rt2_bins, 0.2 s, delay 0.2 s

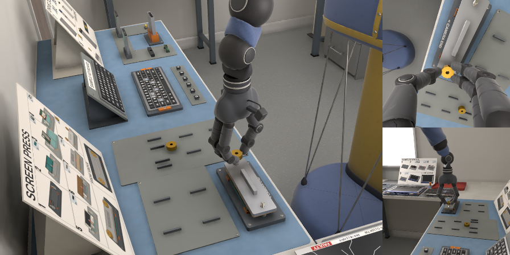R 750 154 73, 0 0 -100, 100 7 0, 19, tips 0 -21 176, 15 20 177, -15 20 177. Camera 1212 802 703, -38 -73 -57, -86 50 -7

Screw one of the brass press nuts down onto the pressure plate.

0 128 128 123 128 128 128 249 128 128 128 128 128 128 128 128 128
